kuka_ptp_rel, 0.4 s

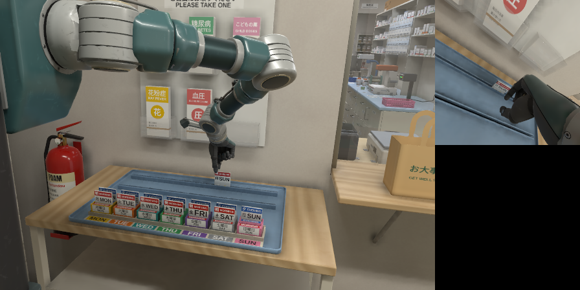R joints 82 52 -117 91 36 -40 83, 603 -257 122, 2 0 -100, 99 -12 2, 7, tips 15 32 124, 16 63 126, 6 44 74, -10 41 66, -21 40 59. Torso joints 835. Base. Camera -476 -450 527, 94 17 -28, 19 -98 3

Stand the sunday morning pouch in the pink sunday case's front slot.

PTP_REL {A1 -1.56, A2 -10.58, A3 -1.02, A4 -20.46, A5 15.01, A6 8.76, A7 -11.83}
GRIP(7.2)
SET_middle({middle_x 0.1, middle_y -0.9, middle_z 0.3})
SET_little({little_x 0.6, little_y -0.3, little_z 1.2})
